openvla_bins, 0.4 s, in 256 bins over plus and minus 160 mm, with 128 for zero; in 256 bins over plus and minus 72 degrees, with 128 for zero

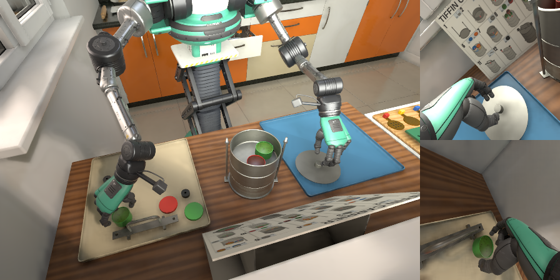R -259 211 635, -13 62 77, -67 52 -53, 40, tips 15 9 124, 15 84 125, 6 43 74, -10 40 66, -22 39 60. L 365 54 723, 5 72 70, -18 -68 71, 35, tips 15 -22 124, 23 -72 125, 7 -72 126, -10 -40 66, -21 -39 59. Base. Camera 624, -5 -71 -70

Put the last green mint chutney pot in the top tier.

128 133 132 128 128 128 106 128 128 128 128 128 128 128 128 128 128 128 128 128 128 128 128 128 128 128 128 128 94 128 128 128 128 128 128 128 128 128 128 128 128 128 128 128 128 128 128
